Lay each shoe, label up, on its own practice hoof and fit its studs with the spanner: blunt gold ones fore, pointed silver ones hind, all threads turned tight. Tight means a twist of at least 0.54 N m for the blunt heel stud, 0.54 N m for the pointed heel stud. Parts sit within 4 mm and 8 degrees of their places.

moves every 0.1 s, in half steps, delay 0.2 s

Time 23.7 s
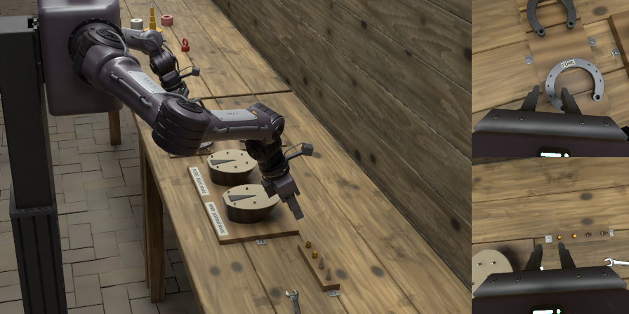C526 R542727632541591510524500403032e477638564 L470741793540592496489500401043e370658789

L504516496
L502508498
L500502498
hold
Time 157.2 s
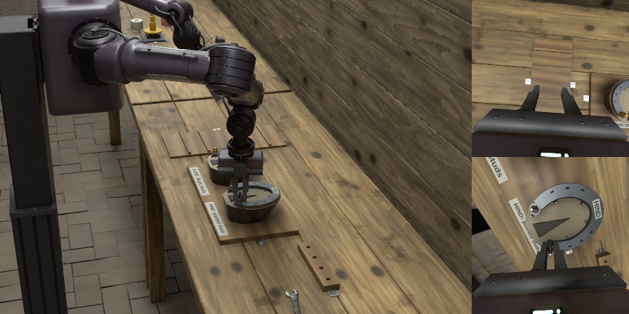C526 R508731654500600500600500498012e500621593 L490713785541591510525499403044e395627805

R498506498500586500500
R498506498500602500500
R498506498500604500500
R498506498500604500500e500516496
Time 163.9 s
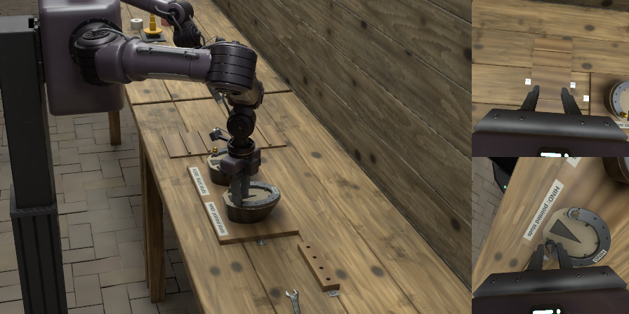C526 R508731655500600500560500580026e500620593 L490712785541591510525499403044e395628805

hold
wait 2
R498500498500524500500
R498500498500566500500
R498500498502596500500
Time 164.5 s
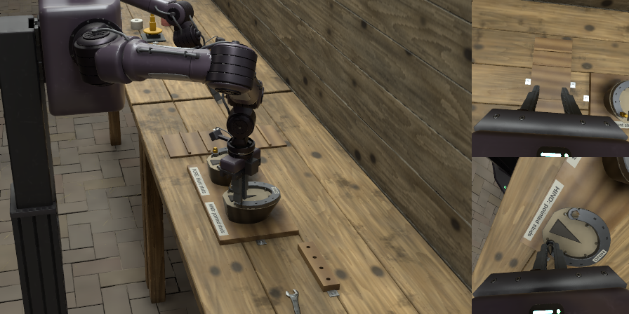C526 R508731655500600500560500580012e500620593 L490712785541591510525499403044e395628805

R500500498502604500500
R500500498500604500500
R500500498500606500500
R498500498500606500500
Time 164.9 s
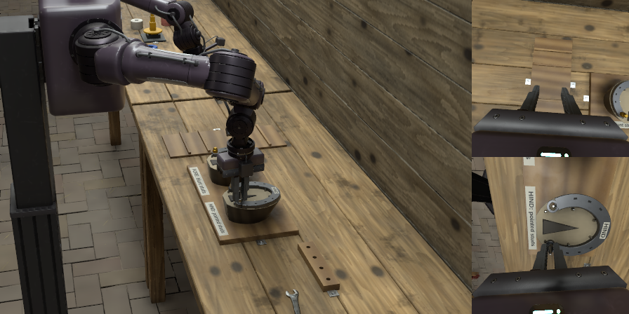C526 R507731655500600500596500528012e499624591 L490712785541591510525499403044e395628805

R498500498500606500500e498516494
R498500498500606500500
R498500498500604500500
R500500498500606500500e498514496
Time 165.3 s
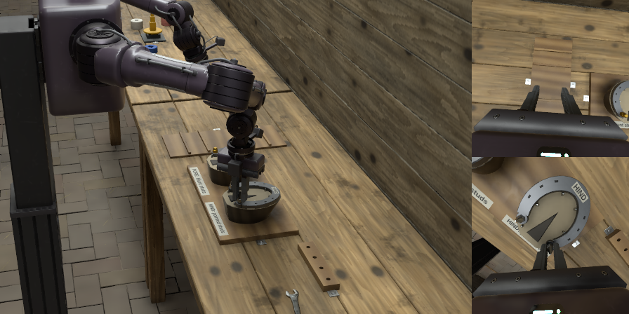C526 R507731655500600500587500450012e498628589 L490713785541591510525499403044e395628805

R500500498500606500500
R500500498500604500500
R498500498500604498500
R498500498500606498500e498512498
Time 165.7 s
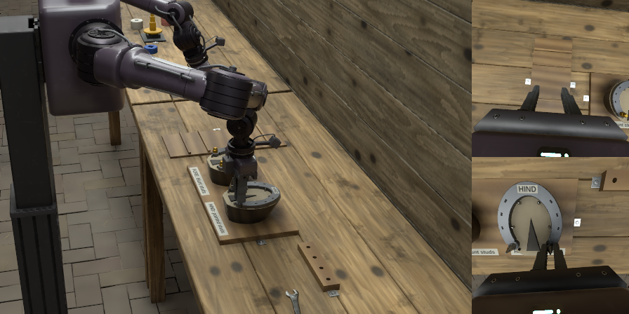C526 R508731655499600500524500403012e498632588 L490712785541591510525499403044e395628805

R498500498500606500500
R498500498500606500500
R498500498500606500500
R498500498500604500500e502498502
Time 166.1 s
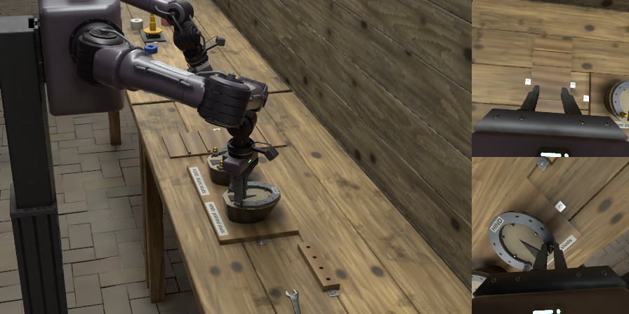C526 R508731655500600500447500415012e497635587 L490712785541591510525499403044e395628805

R498500498500604500500e504490504
R498500498500606500500
R498500498500606500500e500504500
R500500498500604500500e504494506
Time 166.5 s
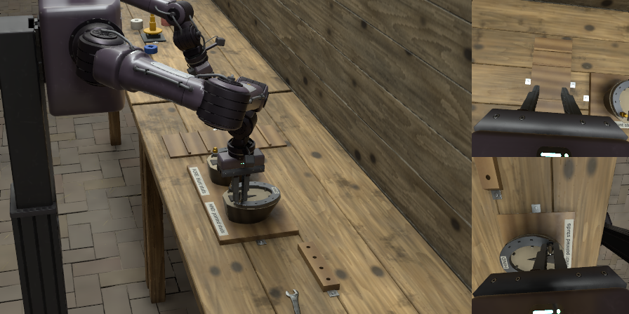C526 R508731655500600500402500479012e496636587 L490712785541591510525499403044e395628805

R500500498500604500500
R500500498500606500500
R498500498500606500500e502496502
R498500498500582498500
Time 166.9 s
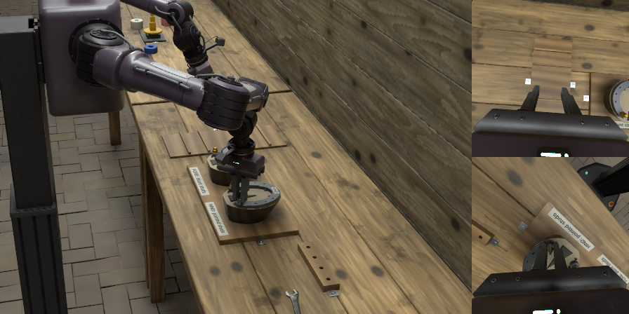C526 R507731655500600500417500556012e496636587 L490713785541591510525499403044e395628805

R498500498500538500500
R498500498500510500500
hold
hold
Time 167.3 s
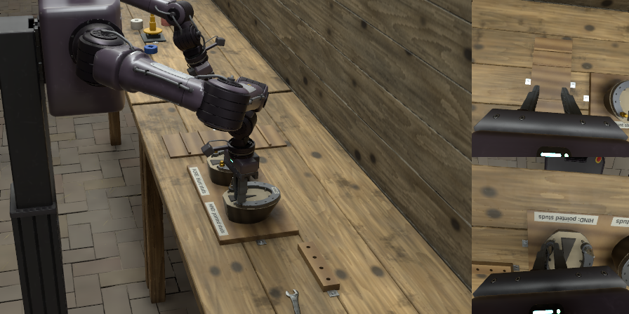C526 R507731655500600500460500592012e496636587 L490712785541591510525499403044e395628805

R500500498500500500514
hold
hold
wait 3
R496498498502476500500e502490502
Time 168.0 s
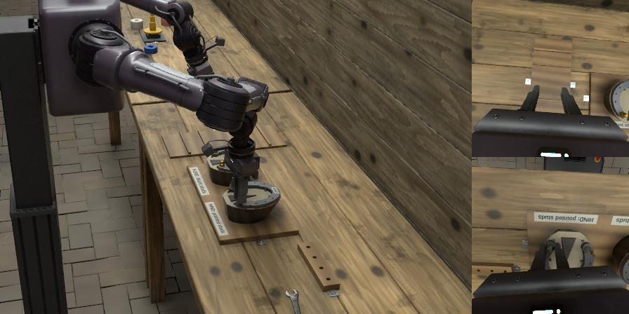C526 R508731655500600500461500592024e496636587 L490712785541591510525499403044e395628805

R496498498502432500500
R498498496500404500500
R498500498500396500500e507484510
R500498498500394500500
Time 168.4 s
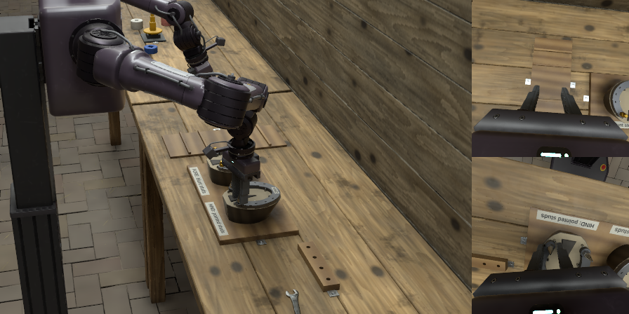C526 R508731655500600500441500581026e497635587 L490712785541591510525499403044e395628805

R500498498500394500500
R498500498500396500500
R498500498500394498500e507480512
R498498498500394498500
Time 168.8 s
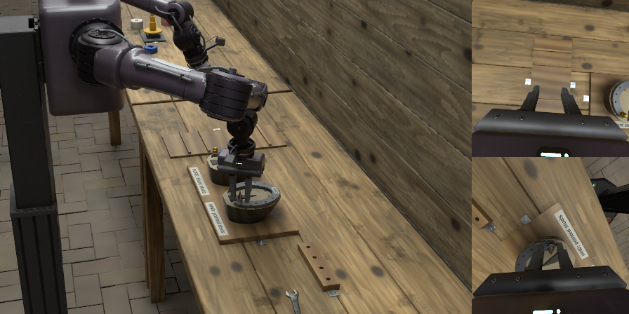C526 R508731655499600500401499513026e498631588 L490712785541591510525499403044e395628805

R498498498500394500500
R498500498500394500500
R500498498500396500500e507480508
R498498496500394500500
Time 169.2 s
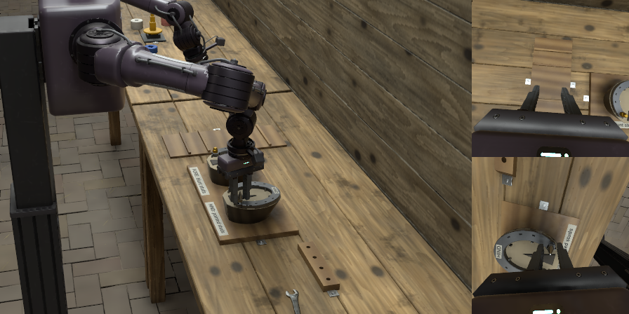C526 R507731655500600500422500438026e499628590 L490712785541591510525499403044e395628805

R498498498500394500500
R498500498500396500500e505480512
R500500498502396500500
R498498498500394500500
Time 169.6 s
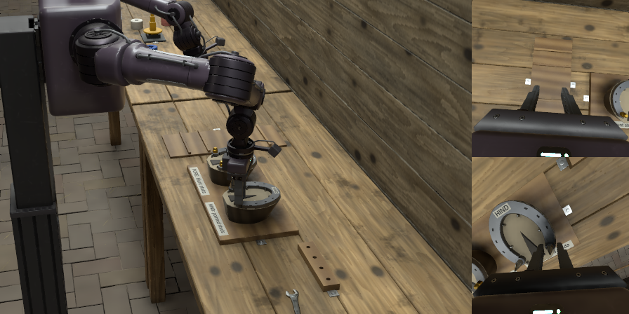C526 R507731655500600500491500400026e499624591 L490713785541591510525499403044e395628805

R498498498500394500500e503498508
R498500498500394500500
R498500496500394500500e500508498
R498498498500396500500
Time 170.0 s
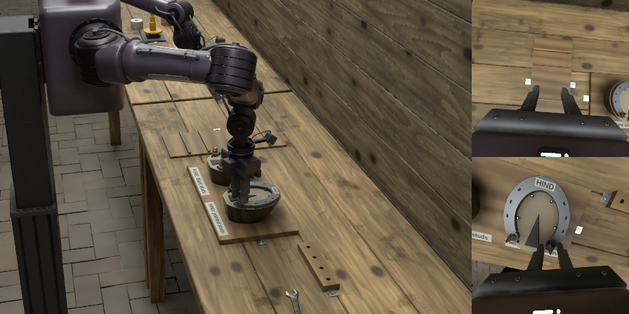C526 R508731655500600500565500424026e500621593 L490712785541591510525499403044e395628805

R498500498500396500500
R500498498500394500500e500502500
R498498498500394500500 Le508500501
R498500498500394500500e500506498
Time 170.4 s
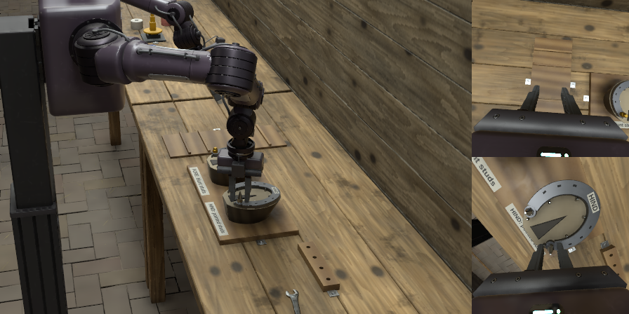C526 R507731655500600500599500484026e500620593 L490712785541591510525499403044e395628805

R500498498500396500500
R498500496500420502500
R498498498500460500500
hold
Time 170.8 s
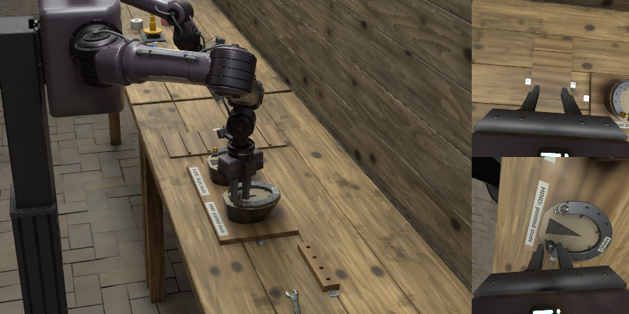C526 R508731655500600500573500568026e500621593 L490713785541591510525499403044e395628805

hold
hold
R500500498502500500474
hold
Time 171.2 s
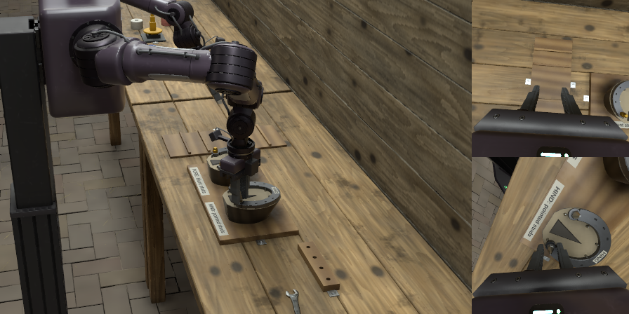C526 R507731655500600500560500580026e500620594 L490712785541591510525499403044e395628805

hold
hold
hold
hold
hold
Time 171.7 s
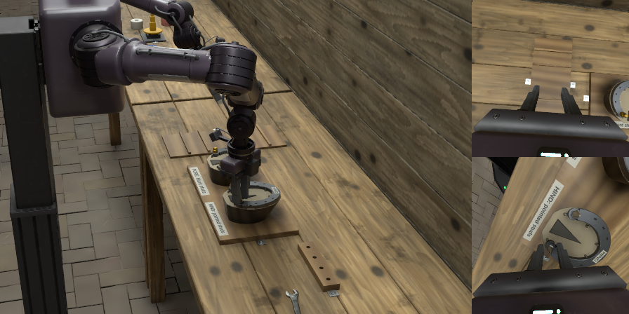C526 R508731655500600500560500580026e500620593 L490712785541591510525499403044e395628805

R498498498
hold
hold
R498498498500524500500
R498498498500568500500
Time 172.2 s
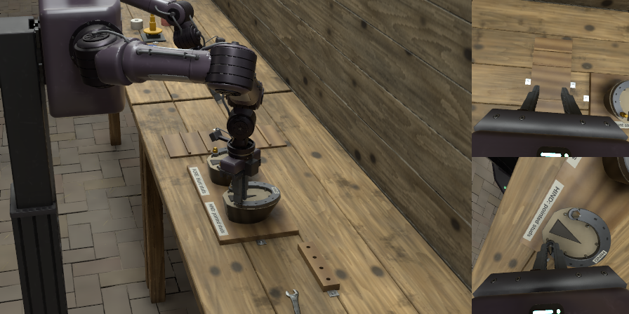C526 R508731655500600500560500580012e500620593 L490713785541591510525499403044e395628805

R498498498500596500500
R498498498500604500500
R500500496500606500500
R500500496500606500500e500512496
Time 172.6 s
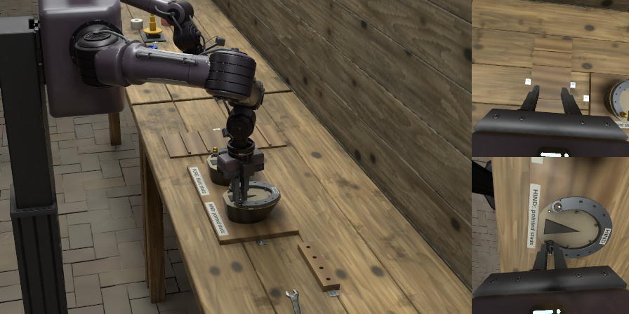C526 R507731655500600500593500538012e500623592 L490712785541591510525499403044e395628805

R498498498500606500500
R498498498500604500500
R498498498500604500500
R498498498500606500500
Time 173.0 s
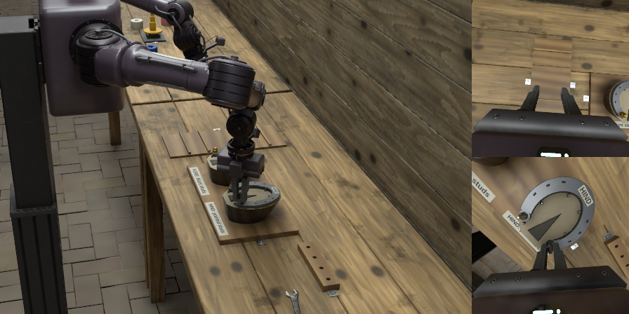C526 R507731655500600500591500459012e499626590 L490712785541591510525499403044e395628805

R498498498500606500500
R500498498500606500500
R498498498500606500500e498512498
R498498498500606500500
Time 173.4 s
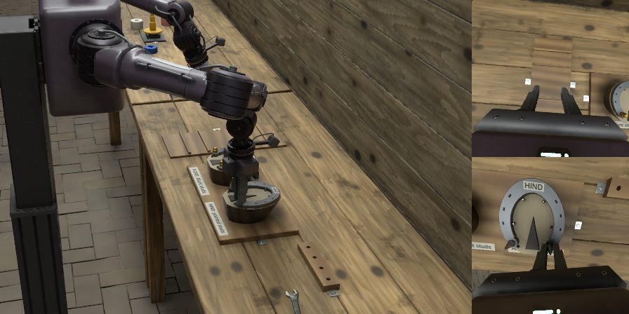C526 R508731655500600500534500406012e498631588 L490712785541591510525499403044e395628805

R498500498500604500500
R498498498500604500500
R498498498500606500500e498510498
R498500498500606500500
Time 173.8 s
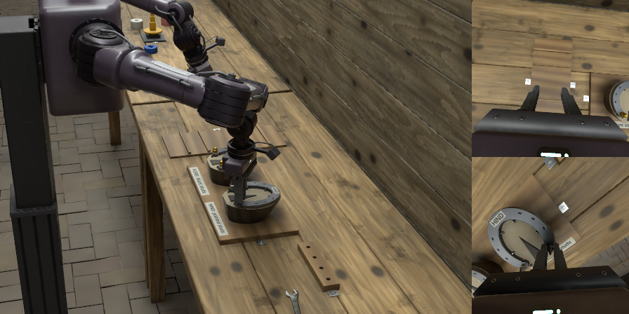C526 R508731655500600500465500406012e497634587 L490712785541591510525499403044e395627805

R500498498500606500500e500504502
R498498498500604500500e502496502
R498498498500606500500
R498498498500606500500e500506504
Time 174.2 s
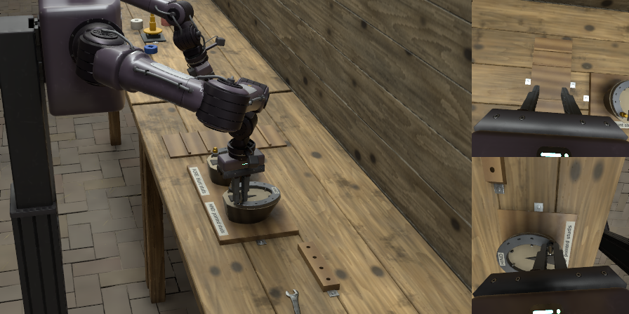C526 R508732655500600500405500470012e496636586 L490712785541591510525499403044e395627805

R500498498500606500500e505492508
R498498498500604500500
R498498498500604500500
R498500498500606500500e498510500
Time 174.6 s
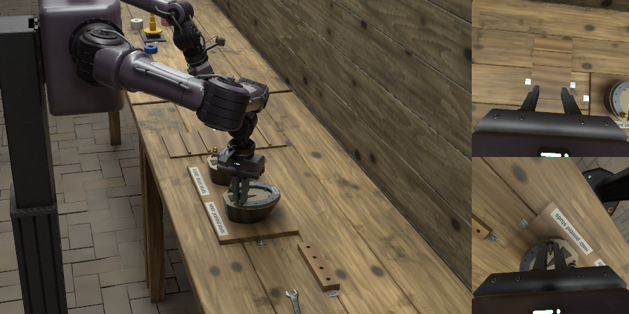C526 R508732655500600500412500548012e496636587 L490712785541591510525499403044e395627805

R500498498500582500500
R498498498500538500500
R498498498500510500500
hold
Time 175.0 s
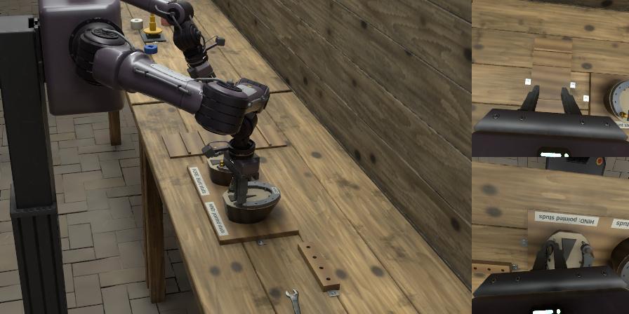C526 R508732655500600500460500592012e496638586 L490712785541591510525499403044e395627805

hold
R498498498500500500514
hold
hold
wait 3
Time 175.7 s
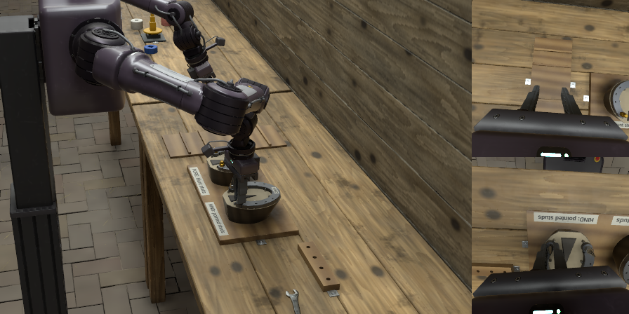C526 R508732655500600500462500592017e496638586 L490712785541591510525499403044e395627805

R500500498500476500500
R500500498500432500500
R498498498500404500500
R498498498500396500500e506484506
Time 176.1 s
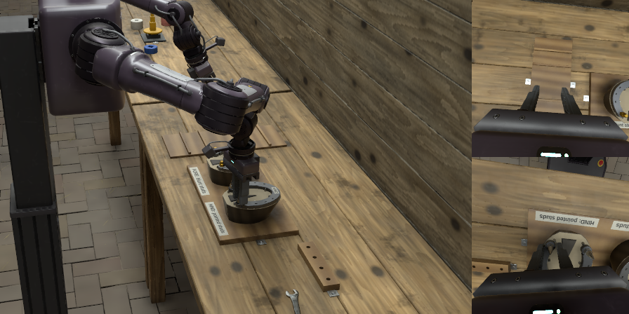C526 R508732655500600500448500586026e496638586 L490712785541591510525499403044e395627805

R498500498500394500500
R498500498500394500500
R498498498502396500500e504484504
R498498498502396500500
